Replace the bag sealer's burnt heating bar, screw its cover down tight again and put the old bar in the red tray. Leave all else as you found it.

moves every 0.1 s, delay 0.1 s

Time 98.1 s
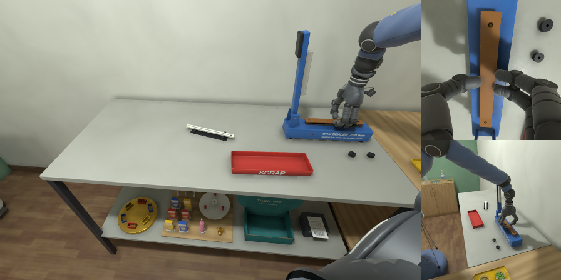C541 R640626426500600500491500400022t500471659i515516660m485516660e649484327

R500479497
R500481493t500507497i500495498m500495498
R500485486e500492491
R501491475t500508496m500494497
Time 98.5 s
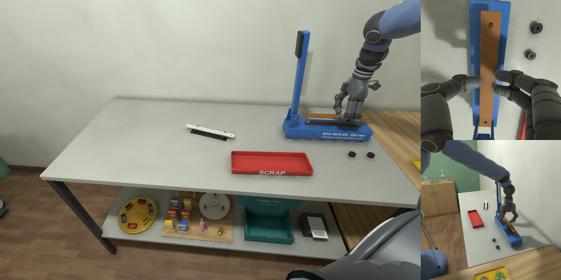C541 R640619424500600500491500400022t500472659i515516660m485516660e648480324

R502495465
R502498455
R502498449
R503498445499499500500
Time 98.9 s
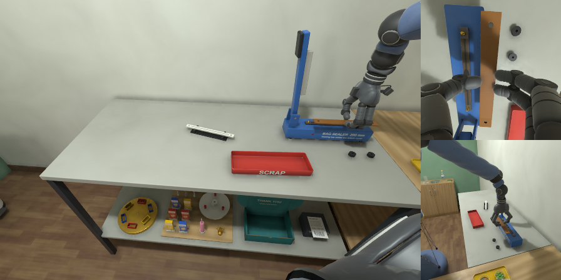C541 R641618411500600500491500400022t500472659i515516660m485516660e652476312

R503498445
R503499448e505488465
R502501451e503489469
R502509457
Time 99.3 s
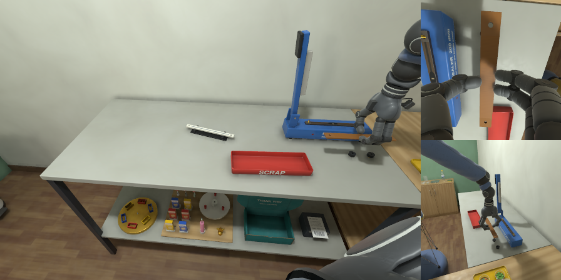C540 R642618388500600500492500400022t500472659i515516660m485516660e656470295

R502519464
R502530476
R500537488
R499539495
